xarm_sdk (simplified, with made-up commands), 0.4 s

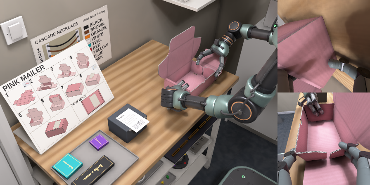R 486 -109 65, 15 77 -62, 99 -15 5, 104, tips 0 -71 145, 12 43 146, -12 58 146. L 515 96 28, 38 -75 -55, 40 66 -63, 24, tips 0 18 125, 12 -26 130, -12 -20 132. Base. Camera -62 987 927, 51 -56 -65, -75 -66 -1
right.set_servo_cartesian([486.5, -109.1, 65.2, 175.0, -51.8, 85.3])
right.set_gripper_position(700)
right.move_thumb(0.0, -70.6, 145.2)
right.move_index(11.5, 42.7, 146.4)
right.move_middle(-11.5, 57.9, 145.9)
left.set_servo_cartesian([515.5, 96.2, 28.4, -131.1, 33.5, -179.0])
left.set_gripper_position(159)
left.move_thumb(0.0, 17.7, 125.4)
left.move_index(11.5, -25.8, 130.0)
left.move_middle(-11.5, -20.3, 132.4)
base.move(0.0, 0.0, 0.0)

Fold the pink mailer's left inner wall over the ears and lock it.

right.set_servo_cartesian([486.2, -108.0, 63.6, 175.9, -51.9, 85.0])
right.set_gripper_position(673)
right.move_thumb(0.0, -69.4, 145.6)
right.move_index(11.5, 44.4, 146.3)
right.move_middle(-11.5, 49.5, 146.2)
left.set_servo_cartesian([513.6, 90.6, 12.6, -129.6, 34.7, -179.0])
left.set_gripper_position(41)
left.move_thumb(0.0, 4.9, 121.1)
left.move_index(11.5, -9.9, 123.7)
left.move_middle(-11.5, -5.2, 122.5)
base.move(0.2, 0.0, 0.0)
